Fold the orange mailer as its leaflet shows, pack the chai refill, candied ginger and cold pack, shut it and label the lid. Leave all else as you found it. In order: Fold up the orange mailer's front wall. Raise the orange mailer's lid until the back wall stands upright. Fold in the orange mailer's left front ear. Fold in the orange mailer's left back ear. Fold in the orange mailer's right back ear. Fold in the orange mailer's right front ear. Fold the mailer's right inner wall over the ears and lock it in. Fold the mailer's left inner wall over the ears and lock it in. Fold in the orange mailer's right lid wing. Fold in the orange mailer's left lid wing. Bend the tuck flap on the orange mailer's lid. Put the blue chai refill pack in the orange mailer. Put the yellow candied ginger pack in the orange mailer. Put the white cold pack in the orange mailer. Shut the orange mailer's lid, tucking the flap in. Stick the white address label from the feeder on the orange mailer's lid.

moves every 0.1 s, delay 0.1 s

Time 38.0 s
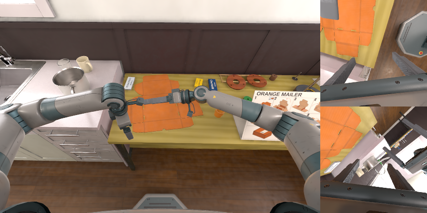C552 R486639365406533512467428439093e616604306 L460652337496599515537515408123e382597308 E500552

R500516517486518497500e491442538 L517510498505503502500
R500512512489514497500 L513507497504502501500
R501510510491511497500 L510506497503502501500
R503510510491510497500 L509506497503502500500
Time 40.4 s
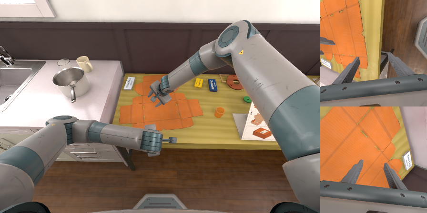C552 R490674396468588535440453564069e555550339 L490674330493589545515545412094e411617310 E500552

R503516508485523492500e492552495 L514509494504503501500
R504518509483527492497e482562491
R505517508483530493500e472564487
R505515506484531494500e461557483
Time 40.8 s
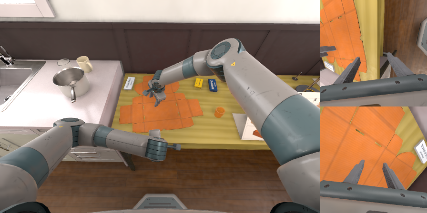C552 R490679400485596525456471585062e552563338 L494677328494587550511550414090e415619310 E500552

R505512503487529495500e454548481
R504508500491521496500e459533484
hold
R502500498499505499500
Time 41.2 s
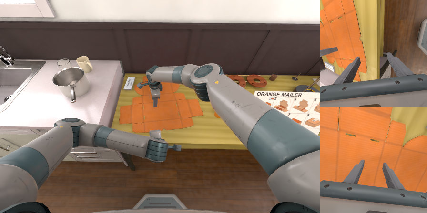C552 R491684402496599512481487597062e540579333 L495678327494587550510550414090e416619309 E500552

R502498499
hold
hold
hold
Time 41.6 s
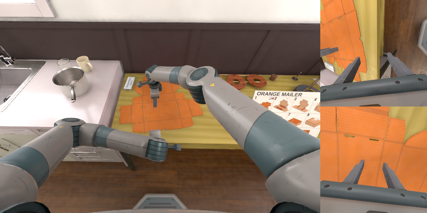C552 R492684402498599510488490599062e538580332 L495677327494587550510550414090e416619310 E500552

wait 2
R501498497
R502497496
L501499498
R502497497
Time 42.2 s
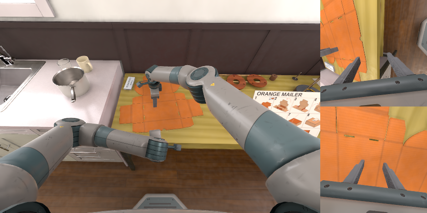C552 R492684402498599510488490599062e538579333 L495677328494587550510550414090e416619310 E500552

hold
hold
hold
R501498498500500500460 L500510501
R501501498500500499460 L500521502
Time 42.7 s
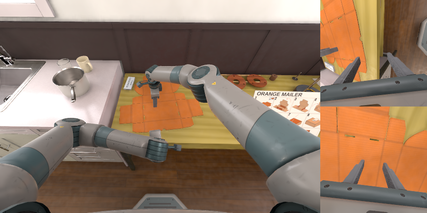C552 R492684402498599510488490599062e539579333 L495677327494587550510550414090e416619310 E500552

R501512498500500499460 L500530503e498505494
R500526499500500500479 L500531503
R500531499 L500530502
R501524497e449539466 L500530502500500500500
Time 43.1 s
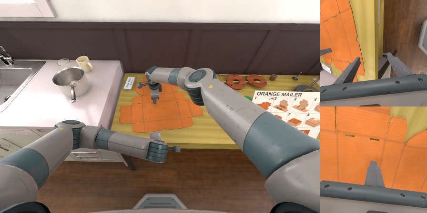C552 R492686402499599510488490599000e535583331 L495684328494587550510550414090e415621308 E500552

R501512495e463524476 L500525502
R502503495 L500516501
hold
hold
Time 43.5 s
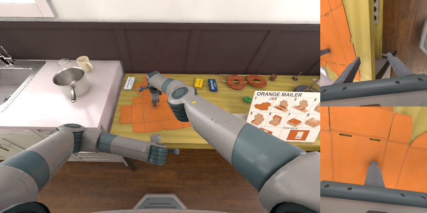C552 R492694403499599510488490599000e522592323 L495694329494587550511550414090e416623306 E500552

hold
hold
R501502494e522494511
R501504488e539488520
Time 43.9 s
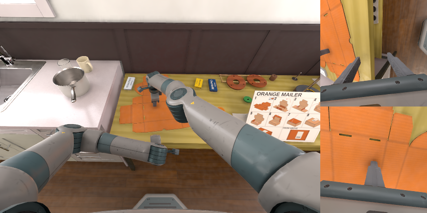C552 R492694403499599510488490599000e522592322 L494695330494587550510550414090e416624306 E500552

R502506484 L501500499
R502507476500499500500
R502507467
R501508458 L500499499
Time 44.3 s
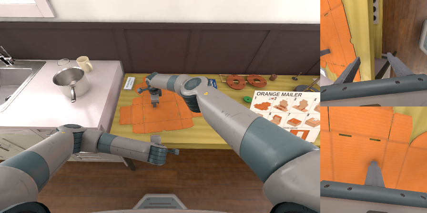C552 R492694401499599512488488599000e534587329 L494695330494587550510550414090e415624306 E500552

R500508452498500500500e535491510
R500508448
R500508447
R500508447
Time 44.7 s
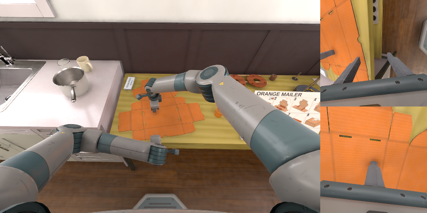C552 R492693388499599513488487598000e547580335 L494694330494587550510550414090e415624306 E500552

R500508446e521502501
R500508451e519506499
R500508463e512509498
hold
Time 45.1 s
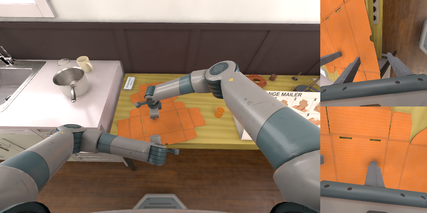C552 R491693374499599513488487598000e554577336 L494695330494587550510550414090e415624306 E500552

hold
hold
hold
hold
R501507493 L503499508500495500500
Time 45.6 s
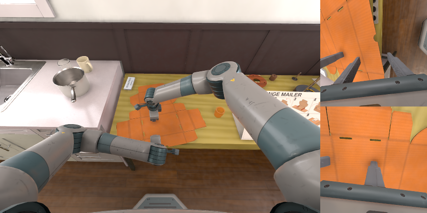C552 R491694372499599512488488598000e556577336 L494695330494587550510550414090e415624306 E500552

R502507495 L505497517500492500500
L505493519499492500500
L502487516498495500500
L499479511497498499500
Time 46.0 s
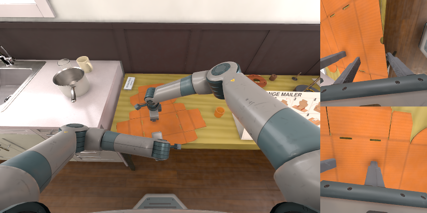C552 R491694372499599512488488599000e555578336 L495694334491587549517550415090e418624307 E500552

L498474509495499499490
L498473512495500499500
L497477517496500499473
L497487517e495486511
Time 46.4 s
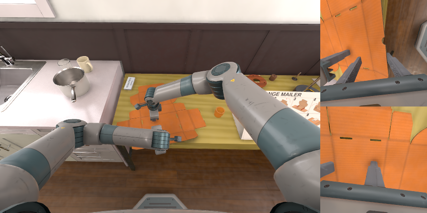C552 R491693373499599512488488599000e556578336 L495686336491590543518544412068e417620310 E500552

L496496514499500500468
L498503504500500500500
L500506495
L501505492
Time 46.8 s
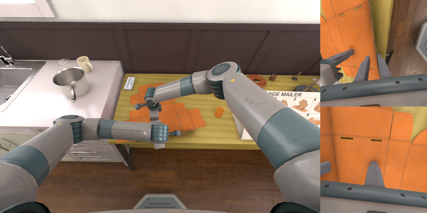C552 R491694372499599512488488599000e556578336 L495685340491591541518542411026e416617312 E500552

L501503494
hold
L500500499500500500475
hold
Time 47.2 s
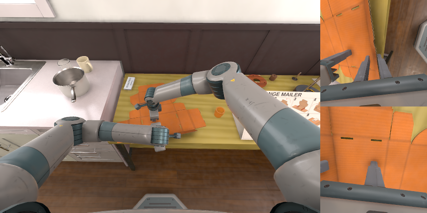C552 R491694372499599512488488599000e556578336 L495686338491591541518542411025e416618311 E500552

hold
hold
hold
hold
R511488503499497500500
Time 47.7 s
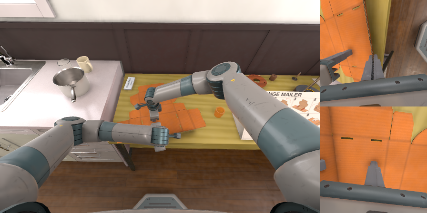C552 R491694372499599511488489599000e556578336 L495686338491590542518543412003e417618311 E500552

R521469510498495500510 L500500497499501500500
R529449516498494499508e529464509 L496500489499504500500
R528436516498495500524e531455509 L493500479499508500500
R524431511498498500500e529453507 L490500470499512500500
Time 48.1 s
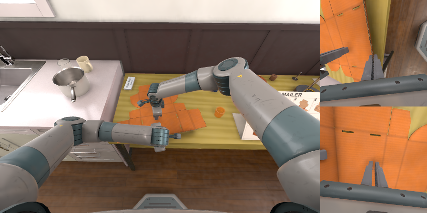C552 R496687374499599510484490598006e562572337 L495686337492590543517543412003e416618310 E500552

R521430505497502500524e529455504 L488500466499513500500
R518429502497504500500e525454502 L487501467499513500500
R517429501497505499518 L488501469498512500500
R517429501498505499500 L492504478498509500500
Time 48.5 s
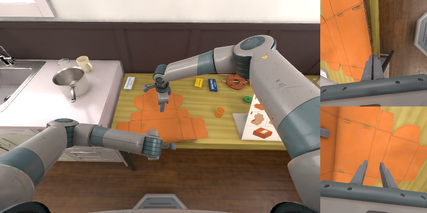C552 R503664377499600508484492598041e572556339 L491686328498590544505544410003e409618308 E500552

R517429501498506499517 L496507487
R518428501497506500500e519458495 L499510495
R518428501497506500517e518457493 L500512497
R518429502497505500500 L500515499
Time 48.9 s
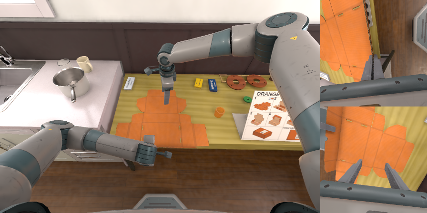C552 R509642378500600506490494599076e579542338 L489686323501589545498545411003e405618307 E500552

R517429501498505500518 L500516500
R517430502497505499500 L500516502
R517429502497506499517e512464489 L500515503
R517429502497506499500e509463488 L500514504
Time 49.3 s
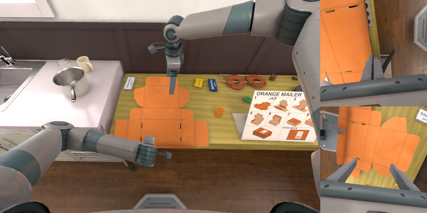C552 R515618379500600503496497600111e585528335 L489689324501589545498545411003e405619306 E500552

R516432501498505500500e509465488 L500510507
R511451500 L500510507
R507476499499502500500 L500507509
R502512497 L500506507
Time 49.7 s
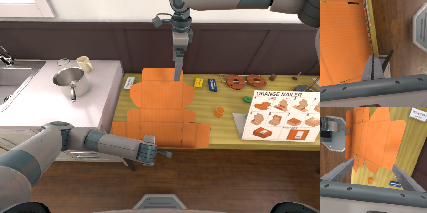C552 R520597380500600501501499600128e589517331 L489692325501590543497543410003e405619306 E500552

R500540493
R500556487e502526507
R500556481
R499544467
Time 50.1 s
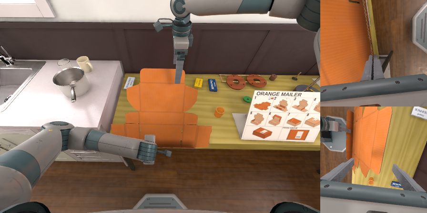C552 R520605378500600500502500600128e590521332 L489693326501591542498542409003e405619306 E500552

R498531455500500500474
R499518446e513500496
R499510444500500500460e512495495 L500501503501500500500
R499504449500500500470e510493495
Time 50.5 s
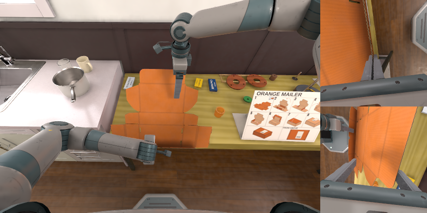C552 R520617366501600500502500600102e593524332 L489693325501591542498542409003e405619306 E500552

R499501457500500500460e508495496
R500499468499500500465e505496497 L500499502
R500498478499500500464
R500498488
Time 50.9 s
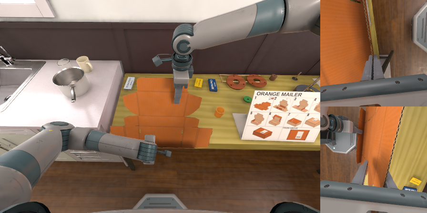C552 R520618351500600501502499600037e596522330 L489693326501591542497542410003e405619306 E500552

R499498496
hold
hold
hold
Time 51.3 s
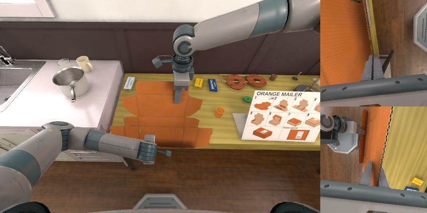C552 R519618349500600500503500600012e597521330 L489693326501590543498543410003e405619306 E500552

R500499499500500500488
hold
hold
hold
